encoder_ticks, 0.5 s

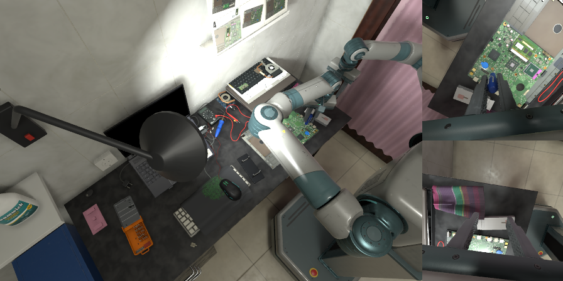R joints 71 62 -64 122 87 -102 -33, 497 -348 148, 0 0 -100, -100 1 0, 61. L joints 93 -4 -97 96 93 -83 -129, 470 -158 119, 0 1 -100, 75 66 0, 20. Torso joints 635. Base. Camera 252 577 1131, 39 -27 -88, -65 -76 -5
2854,2758,1320,3433,3039,888,1678,61,3110,2001,948,3145,3102,1101,585,20,635,0,0,2048

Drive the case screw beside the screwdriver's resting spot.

2852,2759,1318,3432,3036,892,1677,61,3101,2001,949,3146,3092,1097,341,0,637,0,0,2048
